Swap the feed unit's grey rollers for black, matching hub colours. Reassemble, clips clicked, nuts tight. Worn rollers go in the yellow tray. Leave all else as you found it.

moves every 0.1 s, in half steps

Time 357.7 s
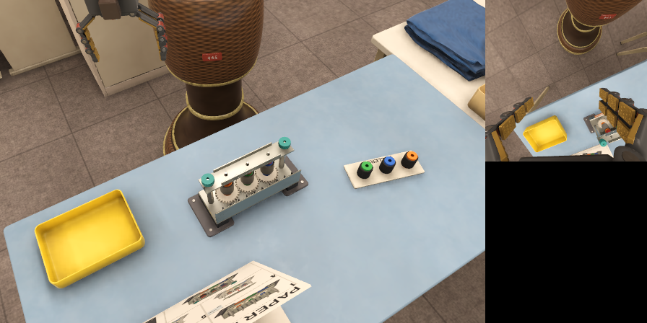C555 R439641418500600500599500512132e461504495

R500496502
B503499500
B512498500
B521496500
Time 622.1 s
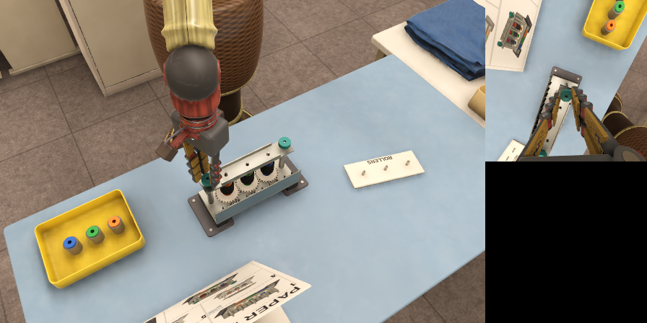C555 R482667357500600500427500568024e476531440

R496496502500616500500
R496496502500616500500
R496498502500616500500
R496498502500616500500
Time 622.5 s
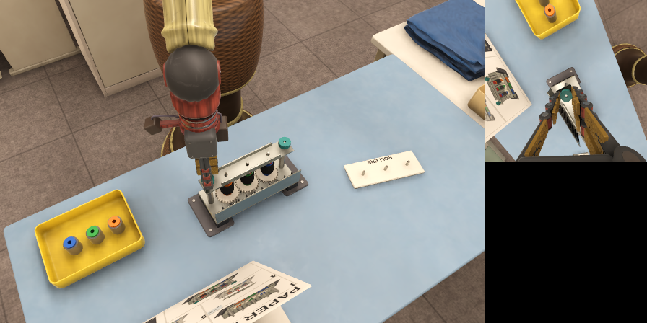C555 R482667357500600500502500600024e476531440

R496498502500616500500
R496498502500616500500
R496496504500616500500
R496496504500616500500
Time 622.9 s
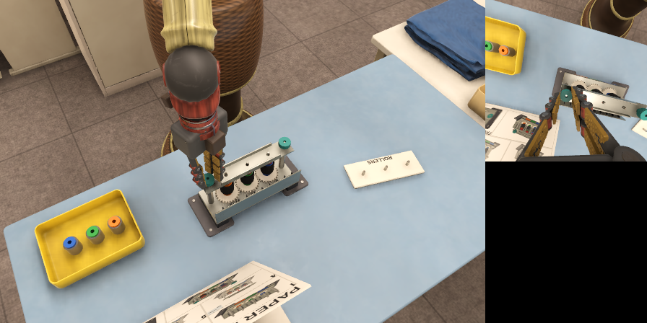C555 R482667357500600500575500566024e476532440

R496498504500616500500
R496498504500616500500
R496498504500616500500
R496498504500616500500
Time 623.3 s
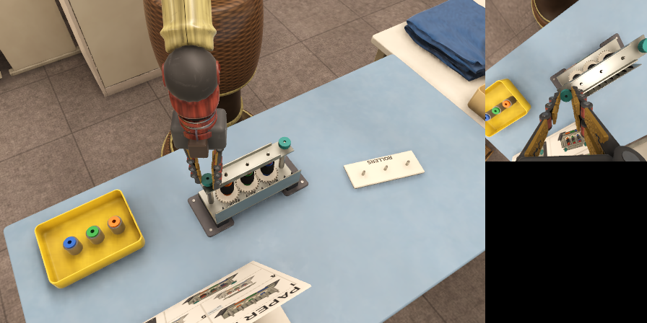C555 R482667357500600500599500488024e476532440

R498496504500616500500
R498496504500616500500
R498498504500616500500
R498498504500616500500
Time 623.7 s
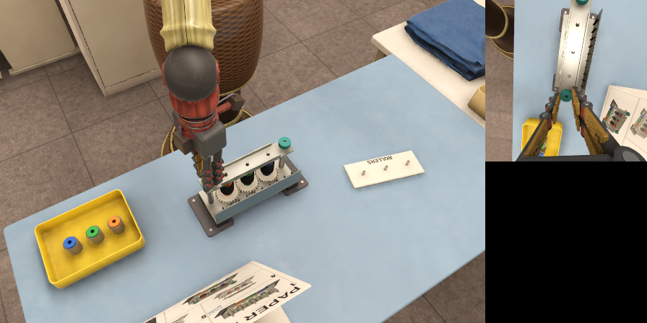C555 R482667357500600500558500418024e476531440

R498498504500616500500
R498498504500616500500
R500498504500616500500
R500498504500616500500
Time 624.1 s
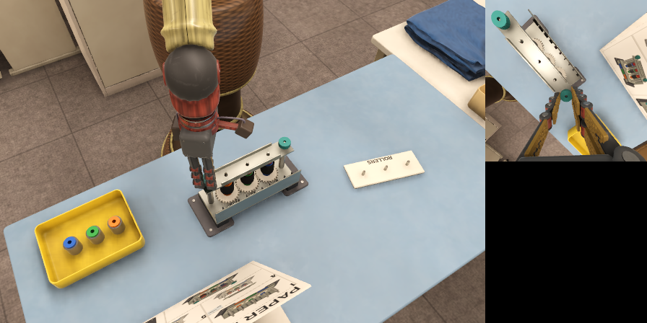C555 R482667357500600500478500402024e476531440

R500498502500616500500
R500498502500616500500
R498498502500610500511
R498498502500574498500
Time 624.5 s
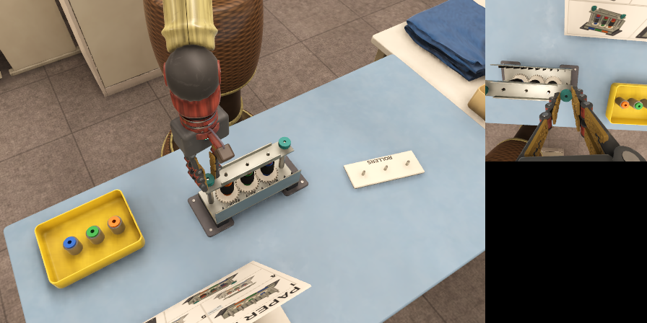C555 R482667357500600500415500447024e476531440

R498496502500536500500
hold
R500496502500502500500
hold
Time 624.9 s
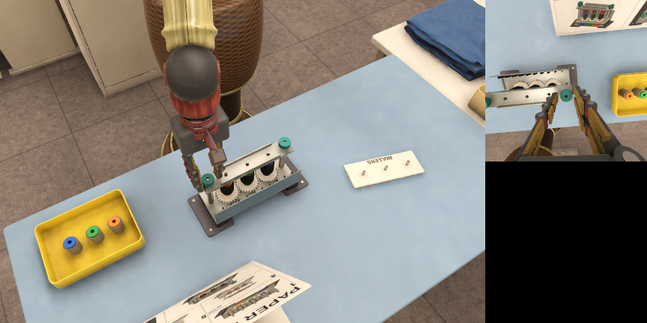C555 R482667357500600500411500455036e476531440

hold
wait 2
R498498502500454500500
R498498502500410500500
R498496502500388500500
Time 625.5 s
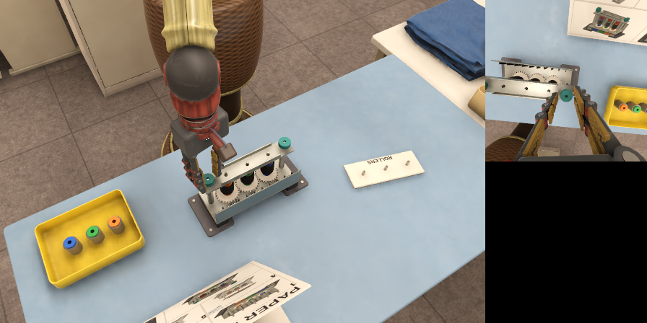C555 R482667357500600500429500429036e476532440

R498496502500388500500
R498496502500386500500
R498498502500386500500
R498496502500386500500
